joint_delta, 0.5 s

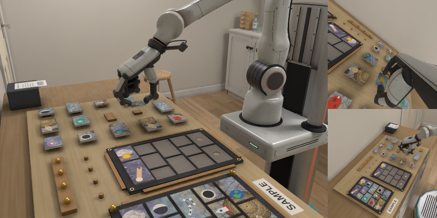R joints 11 -7 123 4 32 -26, 572 -58 62, 1 0 -100, 100 -4 1, 24, tips 23 35 155, 24 99 156, 9 63 93, -14 59 83, -31 58 75. Torso joints 380. Base. Camera 910 820 442, -41 -82 -39, -89 45 0

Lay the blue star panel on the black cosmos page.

R329523470260497848485t500504499i501496499m500500500r500500500l501500500 B500500500
